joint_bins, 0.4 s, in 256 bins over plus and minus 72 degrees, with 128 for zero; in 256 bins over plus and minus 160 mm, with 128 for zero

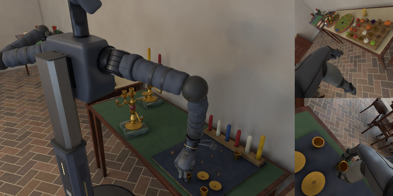R joints 58 84 -122 99 83 -54 -162, 175 -512 50, 18 0 -98, -98 0 -18, 26, tips 16 26 124, 24 67 125, 6 66 126, -9 40 64, -21 39 57. L joints 104 141 -83 133 68 -81 42, 200 579 423, 0 0 -100, -62 -78 0, 96, tips 15 12 123, 21 -106 124, 4 -106 125, -13 -107 122, -28 -104 102. Torso joints 812. Camera -570 -929 889, 67 59 -45, 65 -76 -3

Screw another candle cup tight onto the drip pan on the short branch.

136 131 137 149 119 105 140 26 128 131 126 128 126 127 128 126 127 128 128 125 128 128 127 128 128 128 128 128 128 128 255 128 128 128 128 128 128 128 128 128 128 128 128 128 128 128 128
